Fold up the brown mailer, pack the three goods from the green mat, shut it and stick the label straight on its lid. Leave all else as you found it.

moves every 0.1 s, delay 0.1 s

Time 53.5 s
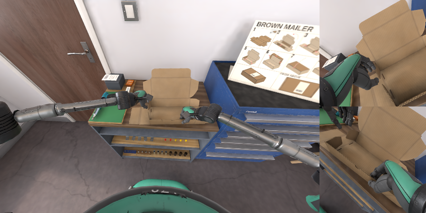C550 R532634336480598493477502597000t516539623i521552625m505550624r488547621l472550609e610574258 L480618357525596515497516401027t515474624i521432625m504432625r487431621l473430609e396555283 E503545

L500500501
R500507498
R500503498
R500500497 L500501500
R502500497499497500500 L500500495500498500500
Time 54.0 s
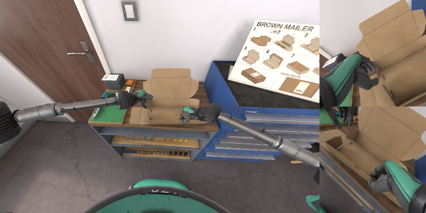C550 R532633335480598492477503597000t516539623i521552625m505551624r488548621l472550609e610573257 L480618357525596515497516401027t515474624i521432625m504432625r487431621l473430609e396555282 E503545

R503500496500495500500 L499500488500495500500
R504500495500494499500 L499499484500494500500
R503500495500494500500 L500500484500494500500
R503500496500494500500 L501500485500494500500
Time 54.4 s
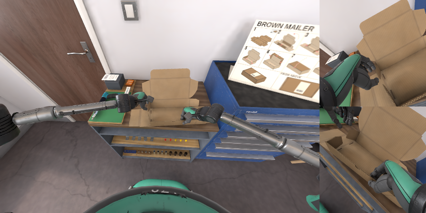C550 R534633334481598491471503596000t516539623i521552625m505551624r488548621l472550609e612571256 L479618352524596517504516401027t515474624i521432625m504432625r487431621l473430609e395557280 E503545

R504500496500494500500 L501501485500494501500
R503500496499494500500 L500501485500494501500
R503500496499494500500 L500500486500495500500e500501500
R502504498 L500500491
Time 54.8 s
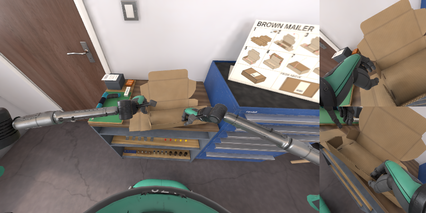C550 R535633332482598489463503593000t516539623i521552625m505551624r488547621l472550609e614570256 L480618345522596519513517402027t515474624i521432625m504432625r487431621l473430609e395558280 E503545

R501507499
R500508499m500497499
hold
R500508499499499499500
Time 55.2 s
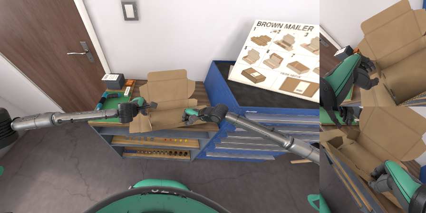C550 R535633332481598489461503592000t516539623i521552625m504550624r488547621l472550609e614569256 L480618344522596520514517402027t515474624i521432625m504432625r487431621l473430609e395558280 E503545

hold
hold
L506500512502498507500
R501507498 L512500523503497514500
